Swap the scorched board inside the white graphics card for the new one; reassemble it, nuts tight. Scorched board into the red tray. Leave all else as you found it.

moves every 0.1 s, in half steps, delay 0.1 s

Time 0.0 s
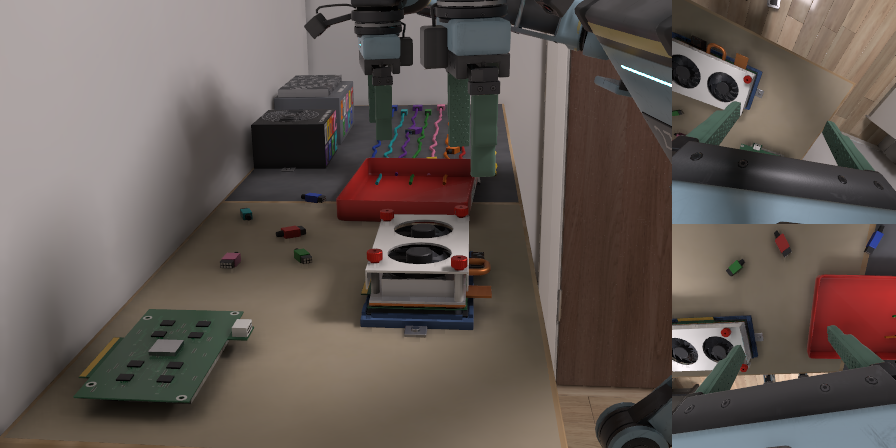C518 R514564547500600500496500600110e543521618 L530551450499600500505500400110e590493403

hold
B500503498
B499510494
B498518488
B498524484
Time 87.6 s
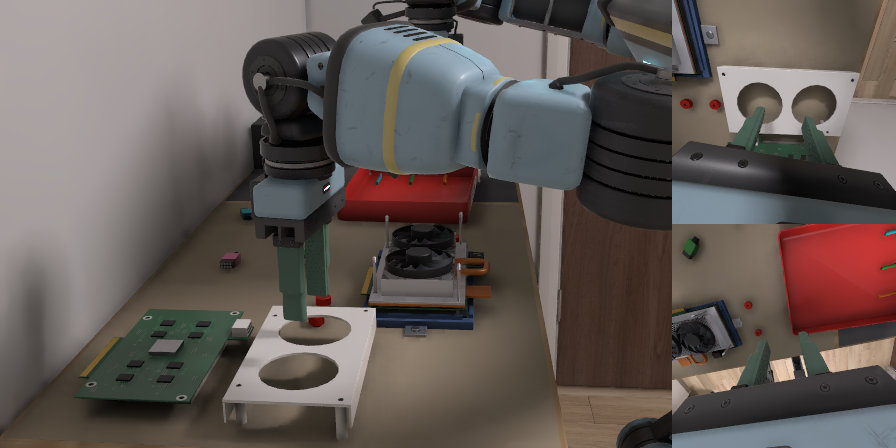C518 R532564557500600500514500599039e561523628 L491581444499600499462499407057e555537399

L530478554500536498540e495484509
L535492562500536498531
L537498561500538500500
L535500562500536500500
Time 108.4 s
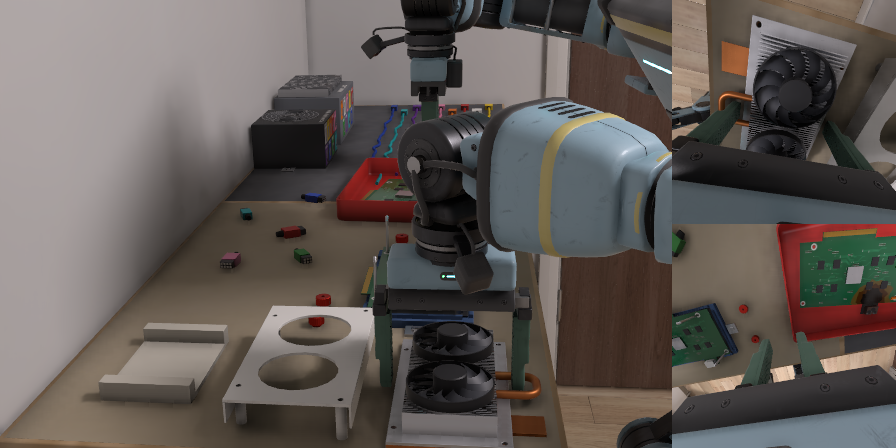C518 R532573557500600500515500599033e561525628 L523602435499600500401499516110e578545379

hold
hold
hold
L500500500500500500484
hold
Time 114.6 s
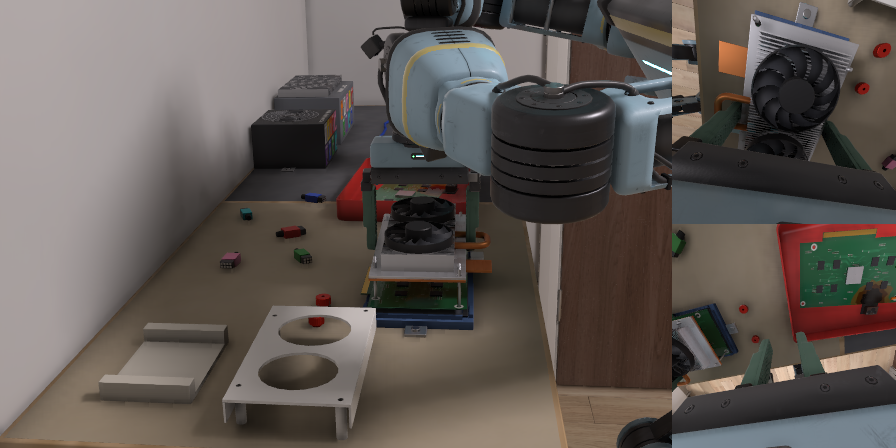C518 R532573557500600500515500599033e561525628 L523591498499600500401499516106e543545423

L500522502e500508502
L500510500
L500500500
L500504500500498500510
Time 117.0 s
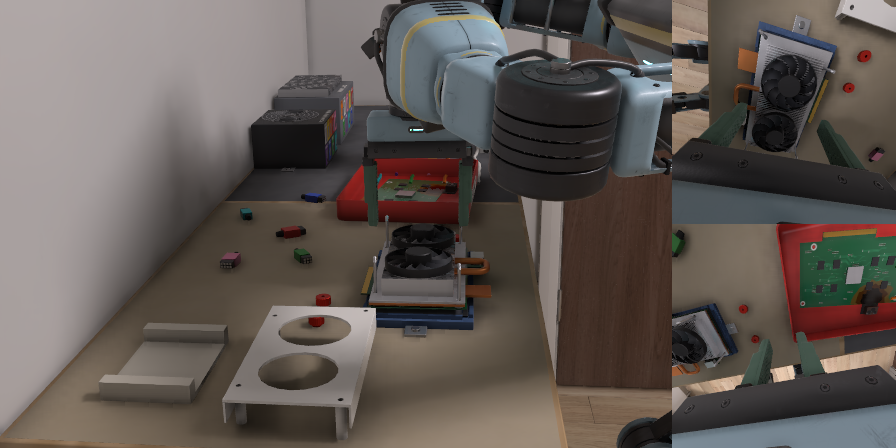C518 R532573557500600500515500599033e561525628 L521579495498600500400498509080e543537420

L470494446500464500460
L470500446500464500468
L468502446500462500500
L468500446500462500500
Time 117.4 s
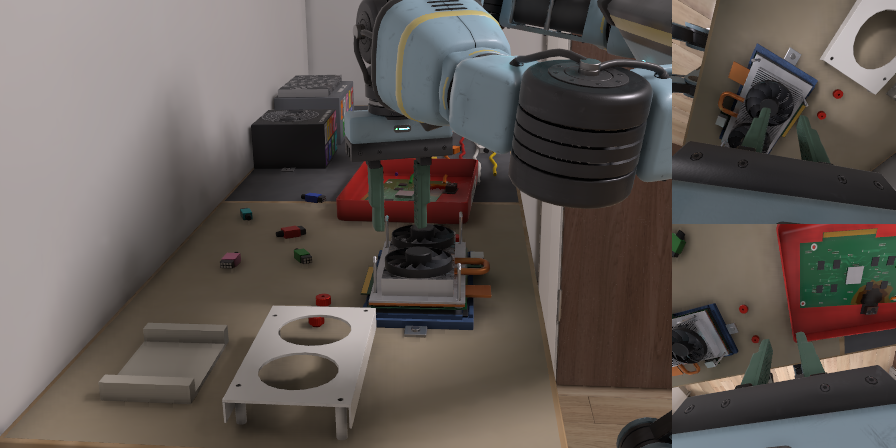C518 R532573557500600500515500599033e561525628 L514578483499600500402499481026e547537412

L468500446500462500500
L468500446500462500500
L470500446500462500500e515494476
L470500446500464500500
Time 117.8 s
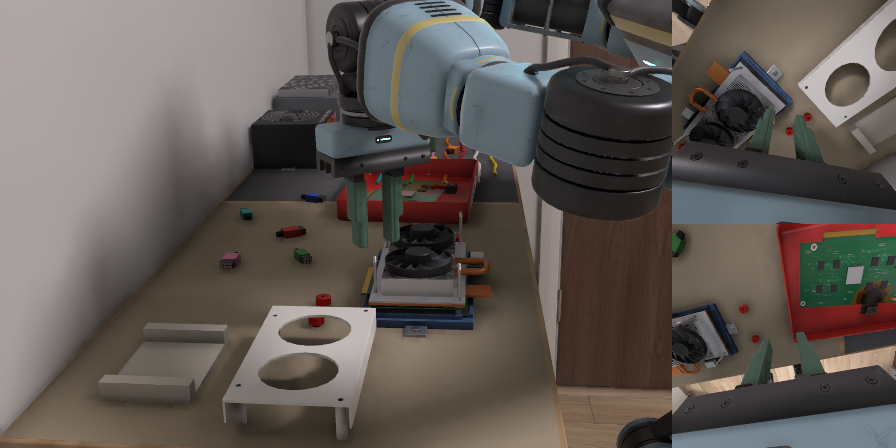C518 R532573557500600500515500599033e561525628 L508578473499600500410499456026e549537408

L468500446498464500500
L468500444498462500500
L470500446500462502500
L470500446500464502500
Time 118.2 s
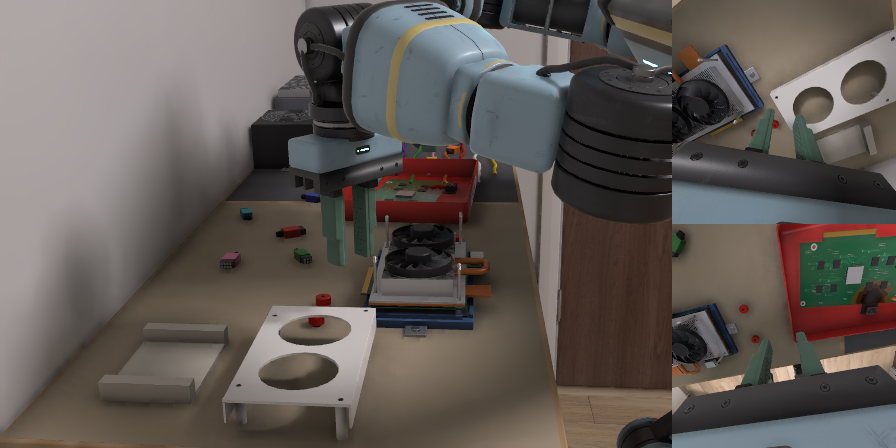C518 R532573557500600500515500599033e561525628 L500578459499600499429499430026e553537402

L470500446500464500500
L470502450500462500500
L473506453500462500500
L478514463500462500500e505498493
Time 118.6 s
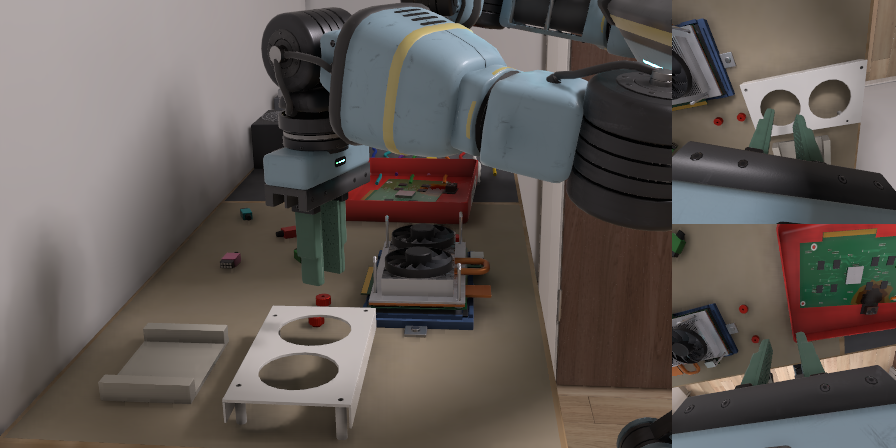C518 R532573557500600500515500599033e561525628 L493578448499600499451499413026e554537400

L484522474500464500500
L492524485498464500500
L495522495498466500500
L500514498500478500500
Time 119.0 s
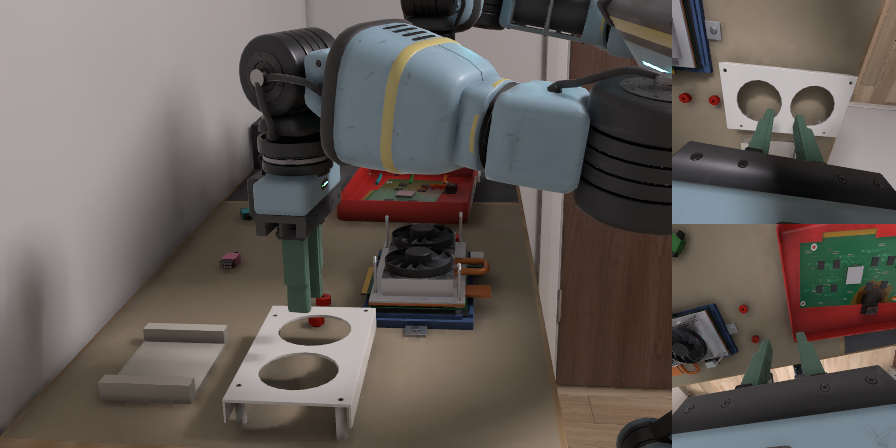C518 R532573557500600500515500599033e561526628 L490583443499600499478499403026e554538400

L500504500
hold
hold
hold
L500520498
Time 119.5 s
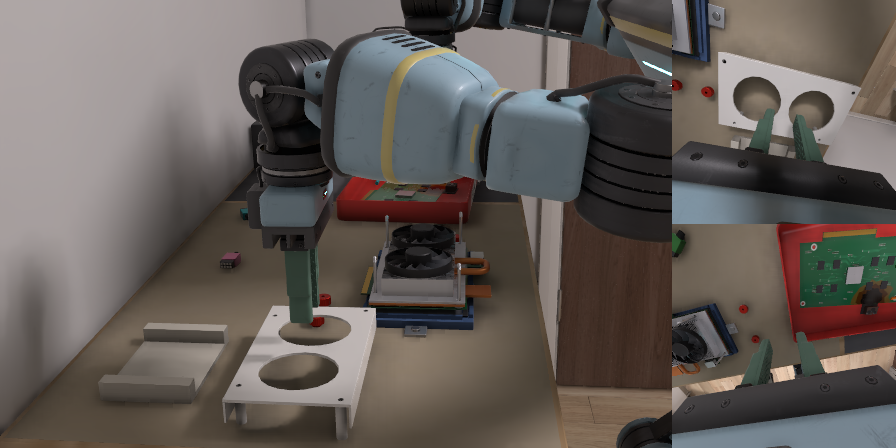C518 R532573557500600500515500599033e561526628 L490584443499600499484499401026e554539400

L500540498
L500544498
L500538498
L500526500
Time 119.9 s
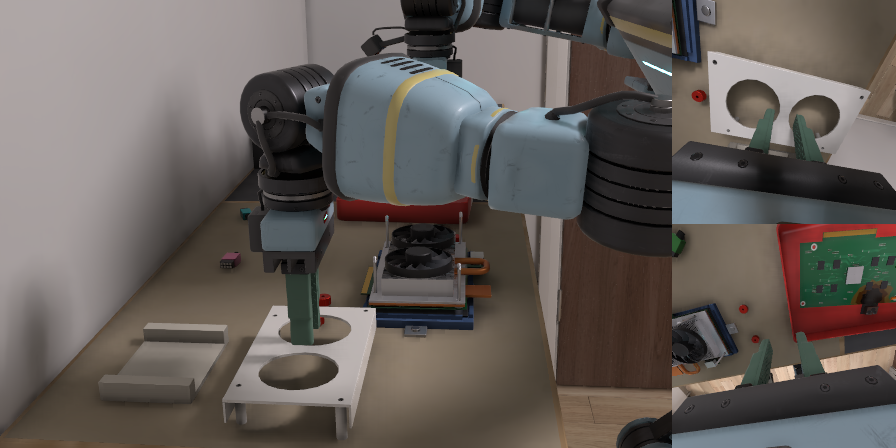C518 R532573557500600500515500599033e561526628 L489592443499600499484499401026e555543399

L500514500
hold
L500502500
L500500500500500500483
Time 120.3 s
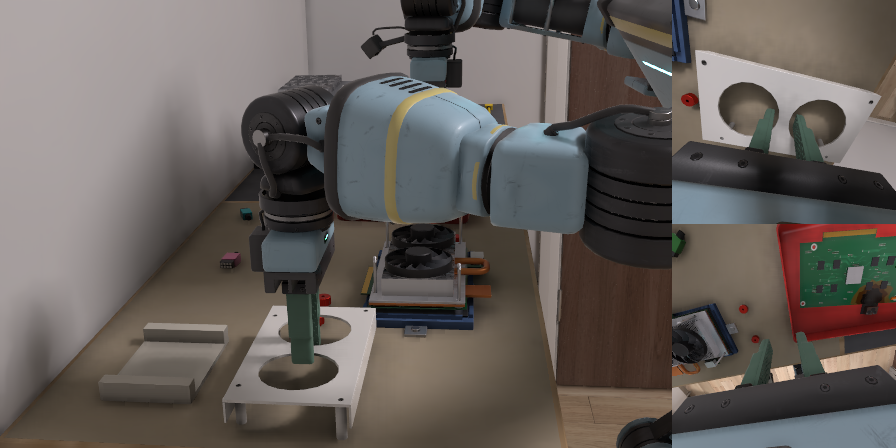C518 R532573557500600500515500599033e561526628 L489594443499600499484499401026e555544399

hold
hold
hold
hold
